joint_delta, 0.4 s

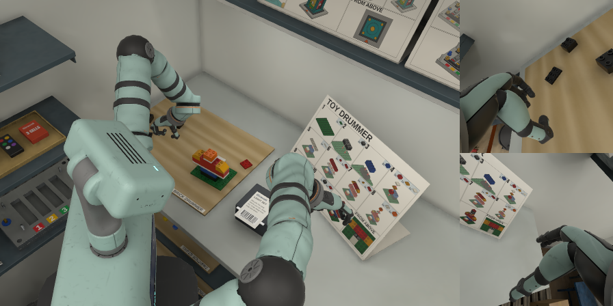R joints 135 27 -101 92 -108 78 -111, 461 86 326, 0 0 -100, 100 0 0, 81, tips 13 -10 103, 18 89 104, 3 90 105. L joints 5 125 -66 110 -100 68 -41, 87 633 81, 1 -1 -100, 94 -35 1, 24, tips 13 -14 91, 13 -64 91, 5 -37 61. Torso joints 300. Base. Camera 194 -455 1140, 7 68 -73, 100 -9 1

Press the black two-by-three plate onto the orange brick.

L470420408341610416443504t500503499i500497500m500499501 B500500500
